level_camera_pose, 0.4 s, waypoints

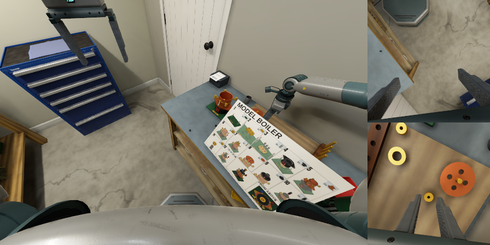R 508 603 474, 0 100 0, 60 0 80, 34. L -278 215 437, 0 100 0, -99 0 -16, 128. Base. Camera 658, 0 80 59, 100 0 0
R627651369500600500560500580034 L430554359500600500401500484128 B500500500

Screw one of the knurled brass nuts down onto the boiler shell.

R627658369
